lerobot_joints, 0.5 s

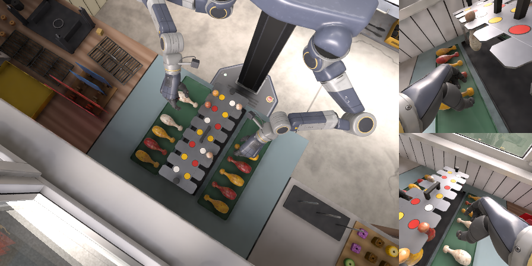R joints 68 91 -80 119 78 -60 61, 456 -154 187, -2 38 -93, 100 4 0, 29, tips 15 16 125, 15 77 126, 6 44 74, -10 40 66, -22 39 60. L joints 63 68 -99 116 43 -58 67, 464 135 45, 0 -31 -95, -100 0 0, 29, tips 15 -17 124, 15 -77 125, 6 -43 74, -10 -40 66, -21 -39 60. Torso joints 509. Base. Camera 706 85 1135, -18 -12 -98, -52 85 0
{"right_j1.pos": 67.5, "right_j2.pos": 91.1, "right_j3.pos": -79.5, "right_j4.pos": 118.8, "right_j5.pos": 78.4, "right_j6.pos": -60.1, "right_j7.pos": 60.7, "right_grip.pos": 30, "right_thumb_x.pos": 15.2, "right_thumb_y.pos": 16.4, "right_thumb_z.pos": 124.9, "right_index_x.pos": 15.3, "right_index_y.pos": 76.8, "right_index_z.pos": 125.7, "right_middle_x.pos": 6.1, "right_middle_y.pos": 43.5, "right_middle_z.pos": 73.9, "right_ring_x.pos": -10.1, "right_ring_y.pos": 40.2, "right_ring_z.pos": 65.7, "right_little_x.pos": -21.6, "right_little_y.pos": 39.1, "right_little_z.pos": 59.6, "left_j1.pos": 63.1, "left_j2.pos": 67.9, "left_j3.pos": -98.8, "left_j4.pos": 115.9, "left_j5.pos": 42.7, "left_j6.pos": -58.2, "left_j7.pos": 66.6, "left_grip.pos": 30, "left_thumb_x.pos": 15.2, "left_thumb_y.pos": -16.7, "left_thumb_z.pos": 124.3, "left_index_x.pos": 15.1, "left_index_y.pos": -77.2, "left_index_z.pos": 125.2, "left_middle_x.pos": 6.1, "left_middle_y.pos": -43.4, "left_middle_z.pos": 74.3, "left_ring_x.pos": -10.0, "left_ring_y.pos": -40.1, "left_ring_z.pos": 66.0, "left_little_x.pos": -21.1, "left_little_y.pos": -38.6, "left_little_z.pos": 59.9, "t1.pos": 508.9, "forward.pos": 0.0, "left.pos": 0.0, "turn_left.pos": 0.0}

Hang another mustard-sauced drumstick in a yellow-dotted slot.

{"right_j1.pos": 72.5, "right_j2.pos": 78.4, "right_j3.pos": -100.8, "right_j4.pos": 130.2, "right_j5.pos": 48.0, "right_j6.pos": -56.5, "right_j7.pos": 72.8, "right_grip.pos": 30, "right_thumb_x.pos": 16.0, "right_thumb_y.pos": 16.5, "right_thumb_z.pos": 124.9, "right_index_x.pos": 15.3, "right_index_y.pos": 76.8, "right_index_z.pos": 125.7, "right_middle_x.pos": 6.1, "right_middle_y.pos": 43.5, "right_middle_z.pos": 74.0, "right_ring_x.pos": -10.2, "right_ring_y.pos": 40.1, "right_ring_z.pos": 65.7, "right_little_x.pos": -20.9, "right_little_y.pos": 39.2, "right_little_z.pos": 59.1, "left_j1.pos": 63.0, "left_j2.pos": 68.0, "left_j3.pos": -98.9, "left_j4.pos": 115.9, "left_j5.pos": 42.8, "left_j6.pos": -58.1, "left_j7.pos": 66.7, "left_grip.pos": 30, "left_thumb_x.pos": 15.2, "left_thumb_y.pos": -16.8, "left_thumb_z.pos": 124.5, "left_index_x.pos": 15.2, "left_index_y.pos": -77.0, "left_index_z.pos": 125.1, "left_middle_x.pos": 6.1, "left_middle_y.pos": -43.4, "left_middle_z.pos": 74.4, "left_ring_x.pos": -10.0, "left_ring_y.pos": -40.1, "left_ring_z.pos": 65.8, "left_little_x.pos": -21.2, "left_little_y.pos": -39.1, "left_little_z.pos": 59.5, "t1.pos": 508.6, "forward.pos": 0.0, "left.pos": 0.0, "turn_left.pos": 0.0}
